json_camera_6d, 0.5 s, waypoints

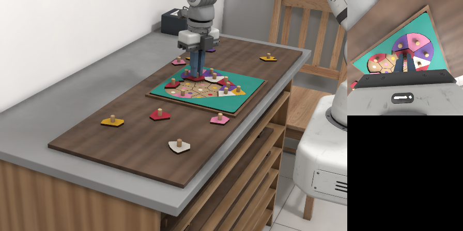R 65 -125 1587, -5 90 44, 80 -23 56, 9. Camera 617, 4 -90 -44
{"arm": {"position": [0.065, -0.125, 1.587], "rotation": [-0.601, -0.373, 0.707, 0.798, -0.230, 0.557], "gripper": 0.009}}

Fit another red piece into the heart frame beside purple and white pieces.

{"arm": {"position": [0.065, -0.123, 1.588], "rotation": [-0.601, -0.373, 0.707, 0.798, -0.230, 0.557], "gripper": 0.008}}
